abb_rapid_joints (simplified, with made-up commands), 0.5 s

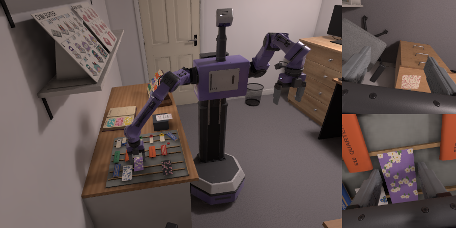R joints 112 20 -42 79 61 -54 -60, 426 -597 26, 0 0 -100, -5 100 0, 64. L joints 144 -4 15 54 30 -109 49, 588 139 410, 0 0 -100, 0 100 0, 94. Torso joints 739. Base. Camera 1396 -439 884, -86 5 -51, 11 99 -8
T_ROB_R: MoveAbsJ [111.8,19.7,-42.0,79.3,61.2,-53.6,-60.1], v10, fine, tool0;
T_ROB_R: g_MoveTo 63.8;
T_ROB_L: MoveAbsJ [143.9,-4.0,14.6,54.3,29.7,-109.2,49.4], v10, fine, tool0;
T_ROB_L: g_MoveTo 94.0;
Set_torso [739.0];
Set_base [0.0,0.0,0.0];

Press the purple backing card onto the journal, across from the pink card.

T_ROB_R: MoveAbsJ [111.7,19.7,-42.0,79.1,61.2,-53.6,-60.1], v10, fine, tool0;
T_ROB_R: g_MoveTo 50.8;
T_ROB_L: MoveAbsJ [143.9,-4.0,14.7,54.2,29.7,-109.2,49.4], v10, fine, tool0;
